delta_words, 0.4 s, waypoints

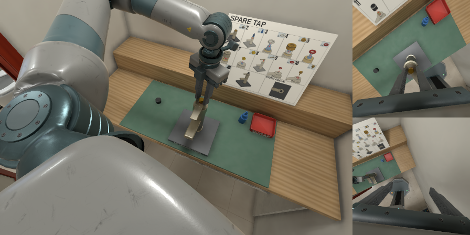R 416 -59 93, 12 99 -7, 54 -12 -83, 128. L 99 479 414, 0 100 0, 63 0 -78, 32. Base. Head 44 56. Camera 718, 0 83 56, 100 0 0

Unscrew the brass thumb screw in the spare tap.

L right 0 cw 1 close 32 B500500500 E499500
